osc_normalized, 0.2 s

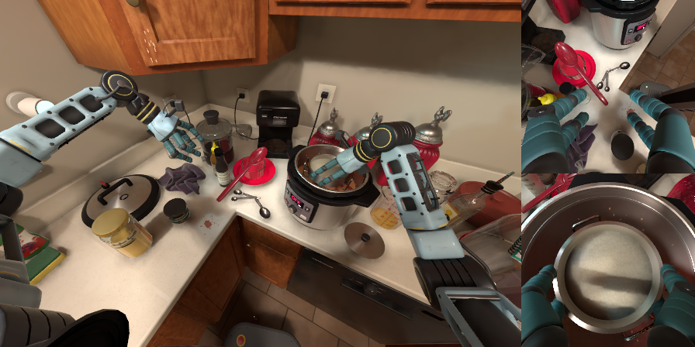R 599 -150 204, 33 32 -88, 70 -71 0, 112, tips 19 -73 125, 19 74 126, -19 67 129, -19 -65 130. L 534 298 292, 16 -55 -82, -96 -28 0, 57, tips 18 36 131, 19 -36 131, -19 -36 131, -19 36 131. Base. Head 10 45. Camera 135 15 623, 69 12 -71, 17 -98 0

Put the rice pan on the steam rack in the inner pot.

[0.000, 0.000, -0.032, 0.000, 0.000, 0.000, -1.00, 0.000, 0.000, 0.000, 0.000, 0.000, 0.000, 0.000, 0.000, 0.000, 0.000, 0.000, 0.000, 0.000, 0.000, 0.000, 0.000, 0.000, 0.000, -0.02, 0.000, 0.000, 0.000, 0.000, 0.000, 0.000, 0.000, 0.000, 0.000, 0.000, 0.000, 0.000, 0.000, 0.000, 0.000, 0.000, 0.000]
